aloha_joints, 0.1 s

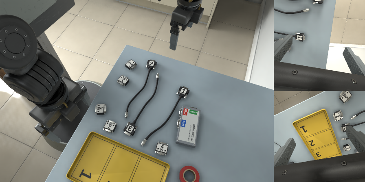R joints 124 25 -116 127 -63 18 -170, 423 -173 222, 0 0 -100, 0 100 0, 110. L joints 116 32 -115 103 -75 19 159, 527 255 210, 0 0 -100, 0 100 0, 110. Torso joints 720. Camera 689 -240 725, -29 40 -87, 84 54 -3
[2.021, 0.562, -2.002, 1.805, -1.308, 0.326, 2.774, 1.00, 2.163, 0.429, -2.018, 2.216, -1.107, 0.321, -2.971, 1.00, 0.720]

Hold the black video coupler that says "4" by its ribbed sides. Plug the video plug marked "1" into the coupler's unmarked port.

[2.021, 0.562, -2.002, 1.803, -1.308, 0.326, 2.773, 1.00, 2.163, 0.429, -2.018, 2.215, -1.107, 0.321, -2.971, 1.00, 0.720]
